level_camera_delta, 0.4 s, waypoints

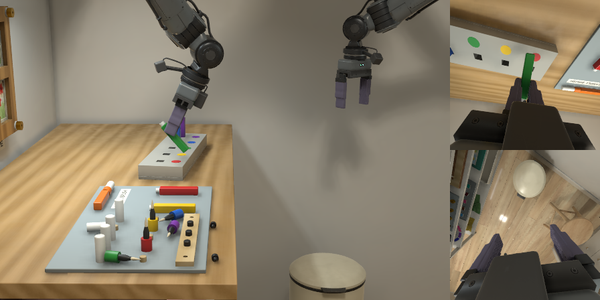R 366 297 1733, 0 100 0, 77 0 64, 94. L -130 321 1474, -42 91 3, -7 0 -100, 16. Base. Camera 437, 0 25 97, 100 0 0

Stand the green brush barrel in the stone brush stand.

R500500500 L499489587504504549495 B500500500
